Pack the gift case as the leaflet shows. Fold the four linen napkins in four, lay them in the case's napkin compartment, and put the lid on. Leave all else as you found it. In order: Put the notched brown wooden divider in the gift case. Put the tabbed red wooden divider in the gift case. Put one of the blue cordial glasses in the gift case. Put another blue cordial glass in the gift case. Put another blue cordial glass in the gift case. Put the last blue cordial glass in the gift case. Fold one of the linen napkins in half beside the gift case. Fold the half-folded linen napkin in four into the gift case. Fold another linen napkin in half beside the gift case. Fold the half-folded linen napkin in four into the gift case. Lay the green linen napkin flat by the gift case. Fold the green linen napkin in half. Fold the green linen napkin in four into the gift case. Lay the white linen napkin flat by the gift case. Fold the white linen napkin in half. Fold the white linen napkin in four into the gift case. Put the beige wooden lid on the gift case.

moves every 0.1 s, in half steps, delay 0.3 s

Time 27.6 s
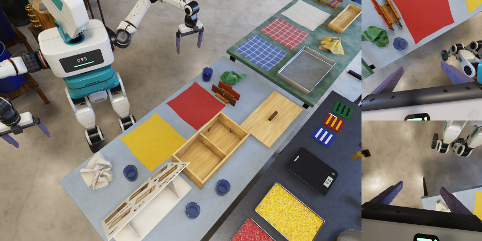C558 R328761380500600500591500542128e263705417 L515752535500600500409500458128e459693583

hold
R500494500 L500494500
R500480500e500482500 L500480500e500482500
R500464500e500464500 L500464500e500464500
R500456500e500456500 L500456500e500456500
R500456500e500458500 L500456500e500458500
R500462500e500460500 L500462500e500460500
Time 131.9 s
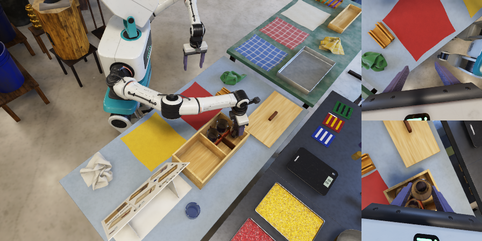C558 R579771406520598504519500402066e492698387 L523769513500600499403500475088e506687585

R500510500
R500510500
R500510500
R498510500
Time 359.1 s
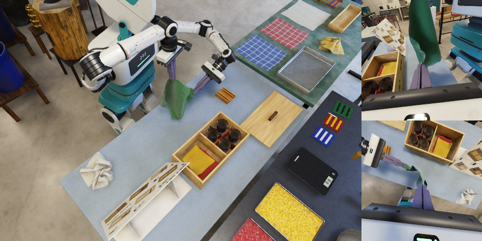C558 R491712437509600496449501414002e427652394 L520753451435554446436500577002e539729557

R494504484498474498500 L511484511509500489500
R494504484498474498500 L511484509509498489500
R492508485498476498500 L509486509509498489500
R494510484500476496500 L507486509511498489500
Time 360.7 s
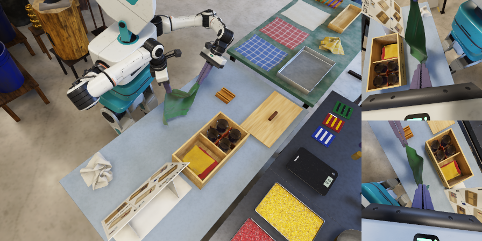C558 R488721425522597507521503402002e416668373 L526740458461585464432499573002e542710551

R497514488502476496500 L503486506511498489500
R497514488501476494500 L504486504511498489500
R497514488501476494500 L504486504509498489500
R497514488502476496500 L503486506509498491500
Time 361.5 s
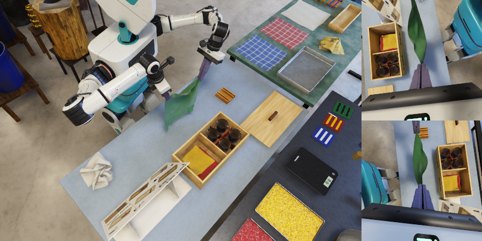C558 R487727420524595518555502416002e411679365 L528734460476594477430500571002e542700545

R497510490502480496500 L502490504507498493500
R499508494500486498500 L502492504505498493500
R500506496500490498500 L502494502504498496500
hold
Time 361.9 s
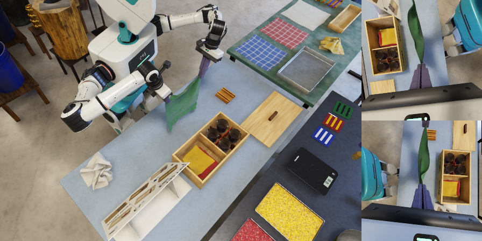C558 R486730418524594524568501427002e408684363 L528731461483597483429500570002e541696541

hold
hold
hold
hold
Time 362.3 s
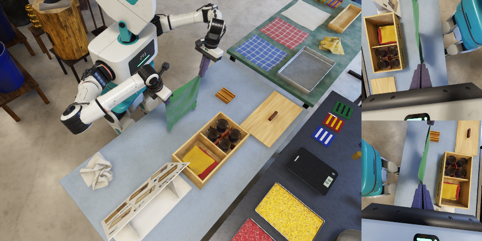C558 R486730417524594525572500430002e408685362 L528731461485598485428500570002e541695540

hold
hold
hold
hold
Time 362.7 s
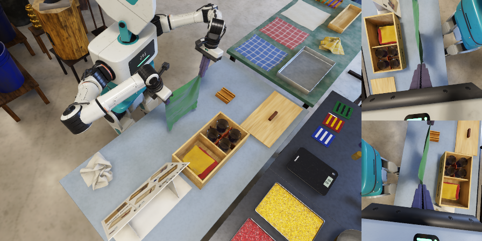C558 R486730417524594525571500430002e408685362 L528731461485598484428500570002e541695540

hold
hold
hold
hold
R493502507504498500500 L493500507502502502500
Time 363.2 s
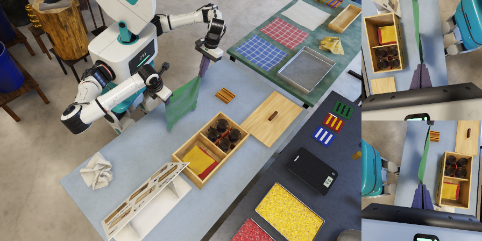C558 R486730417524594525571500430002e408685362 L528731461485598484428500570002e541695540

R485502514506496501500 L486502516503502506500
R480504520510496501500 L478504522503502510500
R475506527512494501500 L473506529503504514500
R471506531516494502500e475512495 L467506534506504516500e500508522
R467506534516492502500 L466506536506504516500e498506524
R465506534516492502500 L464506538506506516500
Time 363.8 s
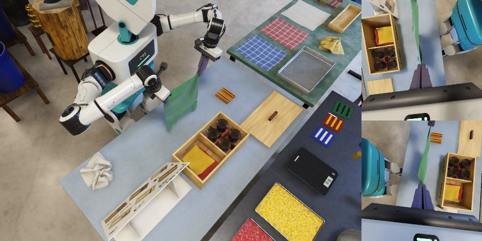C558 R482731421523593530573504432002e405688361 L525731465480597486430495571002e541697543

R465506534518492502500 L464506538506506517500
R467506534518492502500 L466506538506504517500
R467506534516492502500 L466506538506504517500
R467506534516492502500 L466506538504506518500
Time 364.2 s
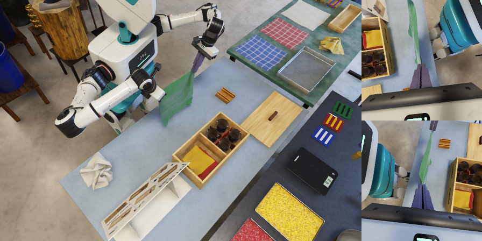C558 R475733428520588542577513437002e400691360 L517733473468594491434485573002e541699548

R465506534516492502500 L464506536506506517500
R465506534518494502500 L464506536506504517500
R465506534518494502500 L466506536506504517500e495510527
R467506534516492502500 L471512531504506516500
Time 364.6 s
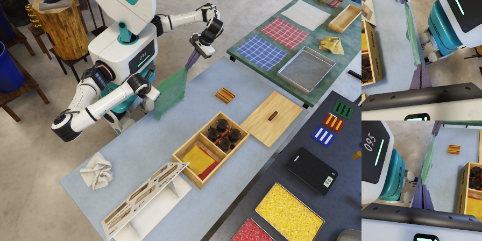C558 R468734435516583554580522444002e395696359 L509734481456590495439474575002e541703554

R471510529514492503500 L480518522503504512500
R482520518512494501500 L493528511503502508500
R491528507508496501500 L504536498
R504536496e494506499 L513542489500500498500
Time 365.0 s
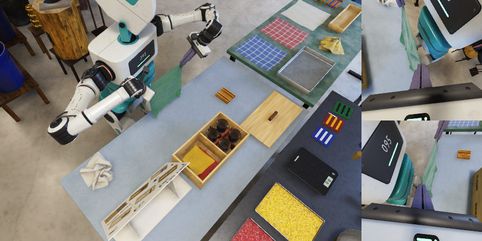C558 R461735443512575565582530451002e391701358 L502736488446584500445465576002e540706559

R513542487500500500500e496506498 L518542482498498496500
R520542480496502496500 L522540478496498496500
R522540478496504496500 L526536475495498494500
R526538475496506496500 L526534475495496494500
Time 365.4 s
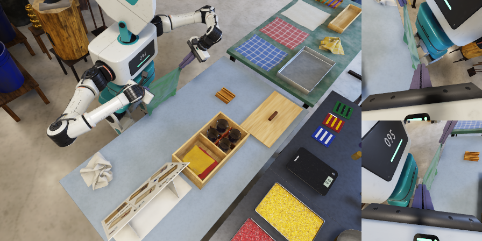C558 R460742443509572569583533455002e389703358 L504744487444583500446464576002e540710559

R525538473495506494500 L526536477495496494500
R525536473493504495500 L526536475495498494500
R524532475496504496500 L524534475495498494500
R514520484 L515522486
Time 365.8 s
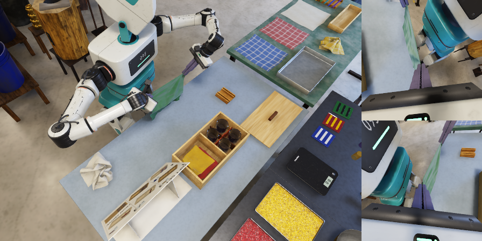C558 R465751439514573567582529451002e389706358 L509752482447585497443468576002e541713557

R506508495
hold
R498500500498500500500
hold
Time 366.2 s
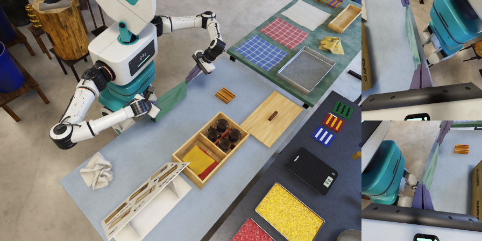C558 R469756434517574565582526449002e390707358 L513758478449586494442471576002e541715555

hold
R511514489500502498500 L511514489498498498500
R522530480498504496500 L522530480496496496500
R528538475496504496500 L526538475496496496500e501504494
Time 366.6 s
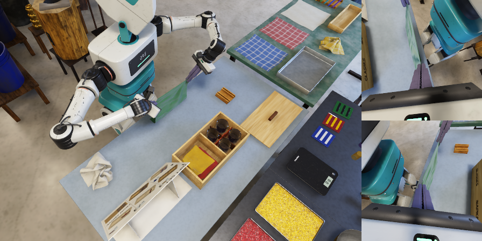C558 R469757434517575564582526449002e390707358 L513758478450586494441471576002e541715556

R527538473495504494500 L525536473495496494500e501508492
R525536473495506494500 L526534475495498494500e503510486
R525536473495506494500 L526536475495498494500
R526536475496506496500 L528536475495496494500
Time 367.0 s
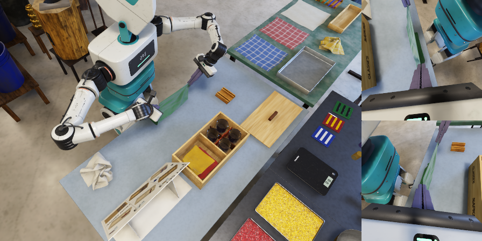C558 R473763430520576562581523446002e391709357 L517764474452587490439475575002e541717554

R526536475494504497500 L526536475495496494500
R526536475492504499500 L526536475497496492500
R526538475490504501500 L526536477499498490500
R525538473488504503500 L524536475499498490500
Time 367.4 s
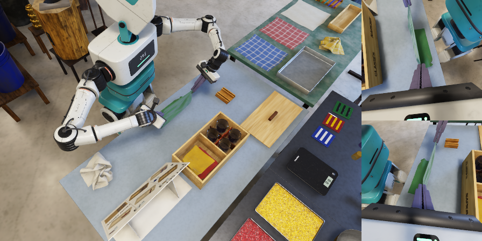C558 R479771425525577559580519442002e393711357 L523772468455588487437479575002e542720551

R525538473486504503500 L524538475499498492500
R526538475486504503500e538494500 L526538477501498492500
R528538475486504503500 L526536475501496490500
R527538473486504505500 L524536475499496490500
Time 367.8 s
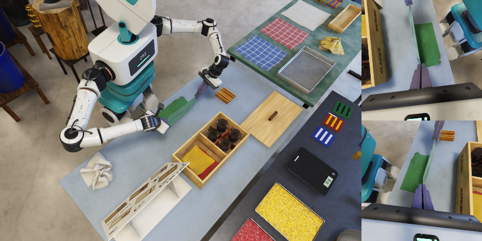C558 R485779419525581553578515439002e399712357 L528780463461591485434484574002e542722546

R523538473486504505500 L524536477499498490500
R524538475486502503500 L526536477501498490500
R526538475486502503500 L526536475501498490500
R527536473486504505500 L525534473499498490500
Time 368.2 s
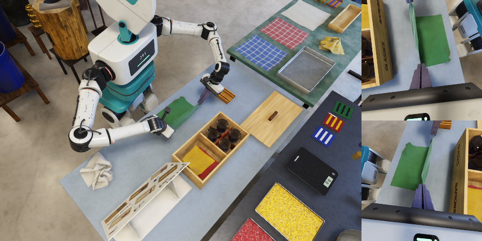C558 R490788414524587544576512436002e408711357 L534788458467593485432488572002e542725541

R527534473486504505500 L526534475501498490500
R527532473487502507500 L527532473503498492500e498502466
R529528471485502508500e549496511 L527528471503498492500
R527524473487502507500e548490513 L527522473503498492500
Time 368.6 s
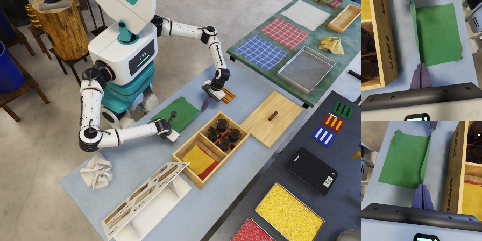C558 R496796408521592534574508433002e416712358 L539796452474595485431492572002e542727535

R524520475489500507500e541496512 L524518477503500492500
R518514482491500507500 L518514484503500494500
R513508489492500505500 L513508487
R505506493
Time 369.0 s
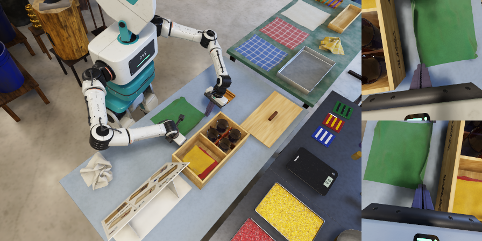C558 R502802402516596525573506432002e426712361 L545802447479597488429494571002e542728526

hold
hold
hold
L502500500
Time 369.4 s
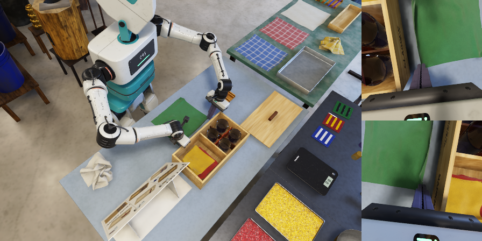C558 R505804400513597521573505432002e430712362 L547804445481598489429494571002e541727524

hold
hold
R500500500500502500500
hold
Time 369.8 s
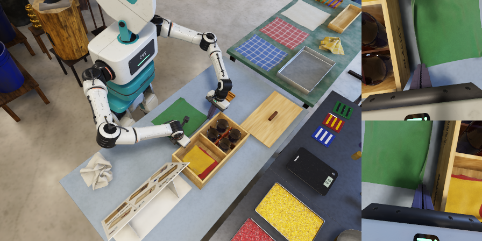C558 R505803400513597521573505432002e430712362 L548803445481598489429494571002e541727524

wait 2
R500500498
R500500496 L502500498
R499500494 L504500498
R499500494
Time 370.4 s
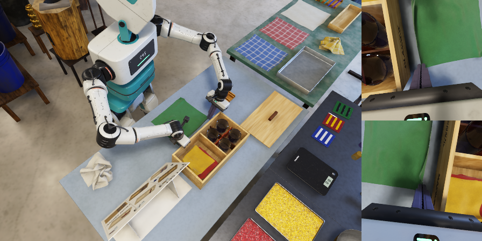C558 R505803400513597521572505431002e430712362 L548803445481598489429494571002e541727524

R499500494 L502500498
L504500498
hold
hold
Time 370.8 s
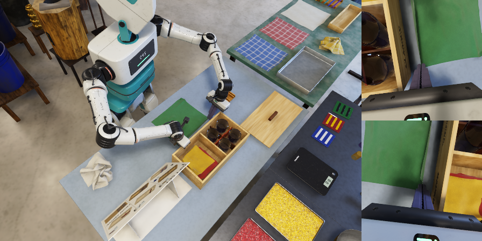C558 R504803399513597521572505431002e429712361 L548803444481598489429494571002e541727523

hold
R498500498
hold
hold
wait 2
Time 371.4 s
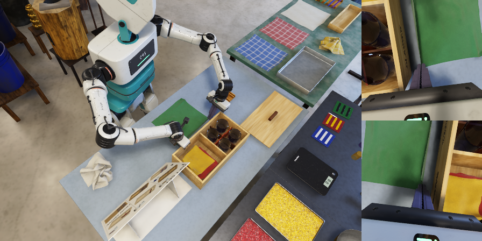C558 R504803398513597521572505431002e429712361 L548803444481598489429494571002e541727523

R500502500500500500514 L500500502500500498514
hold
hold
hold
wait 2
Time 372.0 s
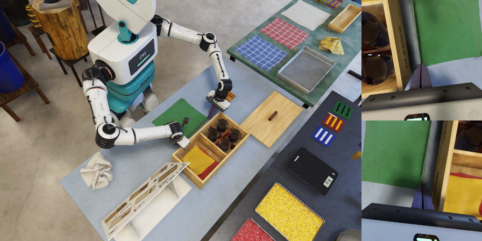C558 R504804398513597521572505431005e429712361 L548804444482598489429495571016e541727524

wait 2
R500490498498500500500 L502492498
R500482498494500503500 L504482500502498498500
R502474496492500503500 L504472500501498494500
R500468498490500503500 L502468500499500494500
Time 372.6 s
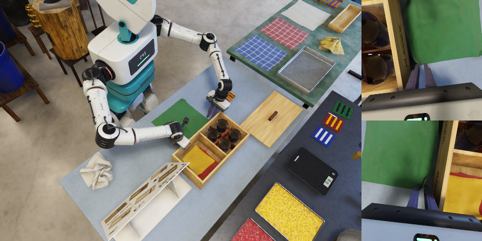C558 R504804398513597521572505431016e429712361 L548803444482598489429495571016e541727523

R496464502488500503500 L496464502501500494500
R495462507488502505500 L492462505503500492500
R491464513490504505500 L485464508505502491500
R490470519492502505500 L479470510507502491500
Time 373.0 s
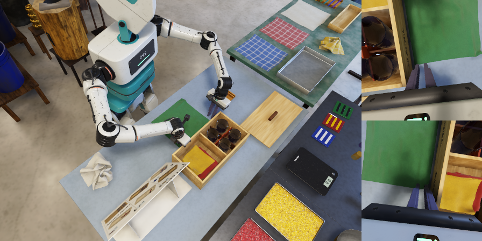C558 R504797398511598515572502431016e430707362 L549797444486598489429497570016e542723524

R485478526493502507500 L471480513505502493500
R481486530 L465490516504502496500
R477496535496500504500e511484509 L464496518504500498500
R475498535496500504500 L460498518504500498500e503490506
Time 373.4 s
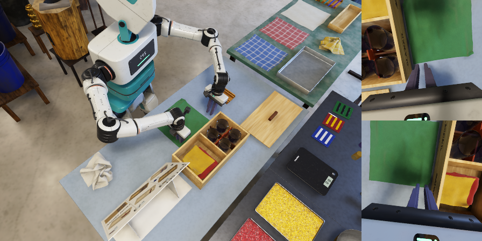C558 R502790401508599507571500430016e433702364 L545790446493599493429500571016e542719525

R476500537496500504500 L460500520504502498500e501490508
R476500537496502504500 L460498520504502496500
R476500537496502504500 L460500520504500498500
R473502535496500504500 L460504520506500497500
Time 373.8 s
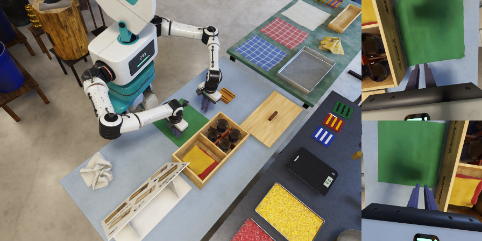C558 R497789408505600504570500429016e435698366 L537789450496600496430500571016e543718528

R479498532498500504500 L463500516504502498500
R481500528498500504500 L469498513504502498500
R486500522 L477498512
R489500513498500500500 L485500508502500500500
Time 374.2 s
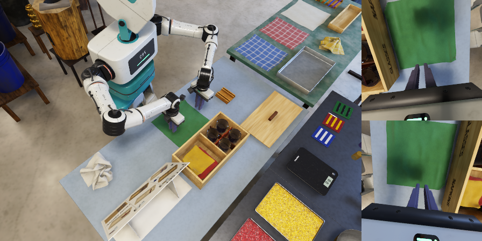C558 R492789416502600501570499429016e439696368 L528789454498600499430500572016e543718529

R495500507 L492500505
hold
L500500500500500500500
hold
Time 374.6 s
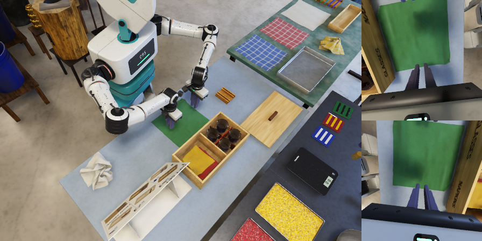C558 R489789420501600500570499429016e440696369 L524789456500600500431499572016e543718528

hold
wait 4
R500506500500500502536e498508500 L500506500500500500536
R500512500e500514500 L500512500
R500516500 L500518498
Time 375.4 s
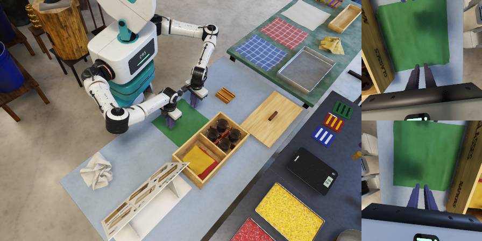C558 R489789420500600500570499429016e441696369 L524789456500600500431499572016e543718528

R502520500 L502520498
R500528500 L500526500500498500500
R502528500 L500528500
R502526500 L500528498
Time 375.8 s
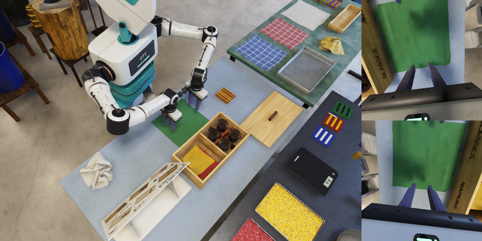C558 R489792420500600500570500429052e441699369 L524792456500600500431499572052e543721528

R500526500500498500500 L500526498
R500526500 L500526498500498498500
R500524498 L502526498
R500522500 L500524500
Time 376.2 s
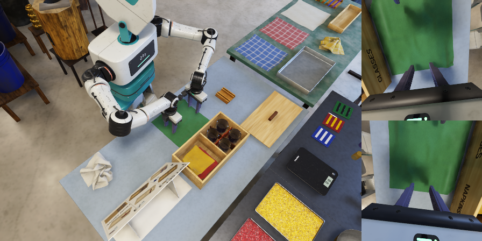C558 R489798420499600500570500429052e443702369 L524798456499600500430499571052e542724528

R502520500 L500520500
R502516500 L500514500
R500510500 L500510498
R500504500
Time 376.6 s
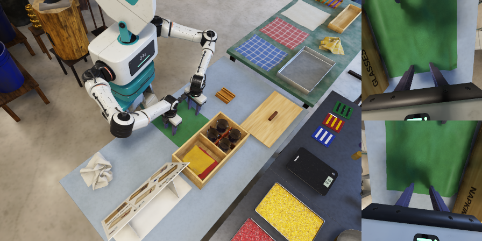C558 R489803420499600500571500429052e444705369 L524803455500600500429500571052e542726527

hold
L500500500500498500500
hold
hold
hold
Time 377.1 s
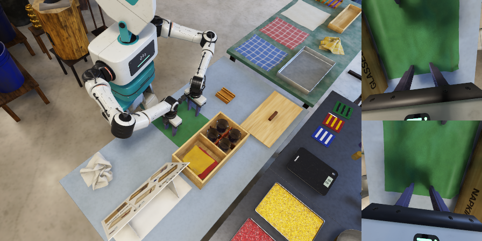C558 R489805420499600500570500429052e444706369 L524805455500600500429500571052e542727527

R500502500 L500502500
L500504500
R500504500
L500502500
R500502500 L500504500
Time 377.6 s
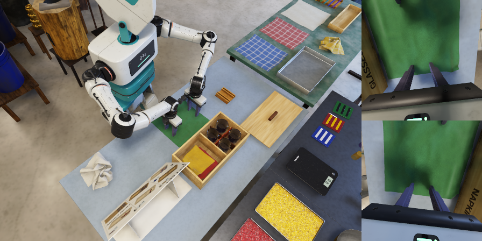C558 R489805420499600500570500429052e444706369 L524805455500600500429500570052e542727527

R500502500
R500504500 L502502500
R500506500 L502502500
R500506500 L500504500
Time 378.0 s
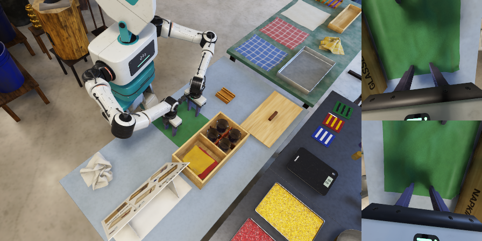C558 R489805420499600500571500429052e444706370 L524806455500600500429500570052e542728527

R500506500
L500502500
L500504500
hold
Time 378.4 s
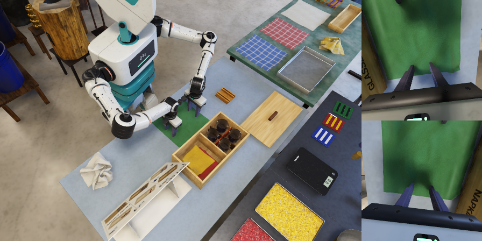C558 R489806420500600500571500429052e444707370 L524806455500600500429500570052e542728527

hold
R500504500500498500491 L500504502500500500491
hold
L500506500
hold
R498506498500502500496 L500506500500500500496
hold
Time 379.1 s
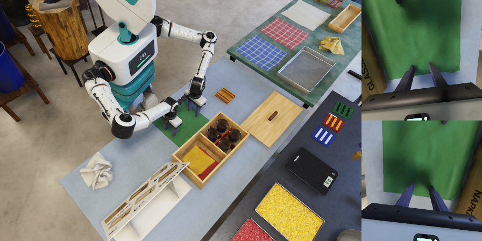C558 R489806420500600500571500430043e444707370 L524806455500600500429500570043e542728527

hold
R500506500500500502500
hold
hold
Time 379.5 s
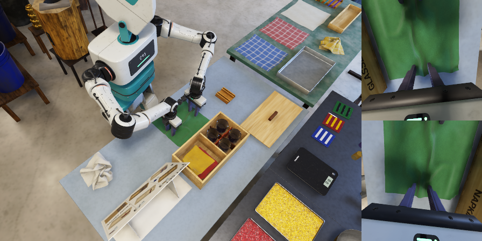C558 R489806420500600500571500429039e444707369 L524806455500600500429500570039e542728527

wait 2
R498506498500500500491 L500504500500500500491
hold
L500506500
hold
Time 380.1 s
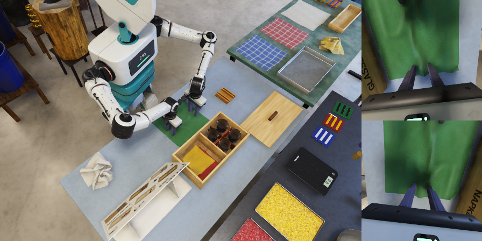C558 R489806420500600500571500429039e444707369 L524806455500600500429500570039e542728527

R500504498
R500506500500500502496 L500506502500500500496
hold
hold
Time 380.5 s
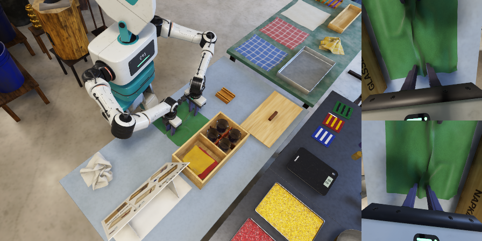C558 R489806420500600500571500429030e444707369 L524806455500600500429500570030e542728527

R498504500
hold
hold
hold
hold
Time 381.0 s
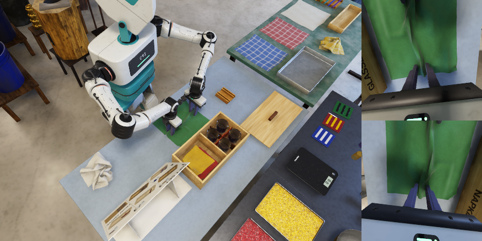C558 R489806420500600500571500429026e444707370 L524806455500600500429500570026e542728527

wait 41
R498504500500500500491 L502508502500500500491
hold
L502506502
hold
hold
R500506500500500500496 L500506500500500500496
R500504500
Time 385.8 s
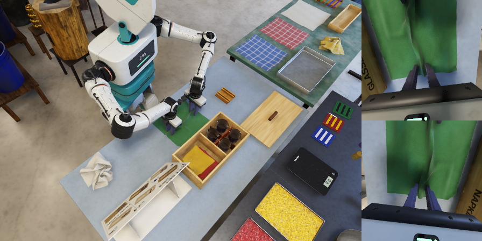C558 R489806420500600500571500429021e444707369 L524806455500600500429500570017e542728527

L500506500500500500497
hold
hold
hold
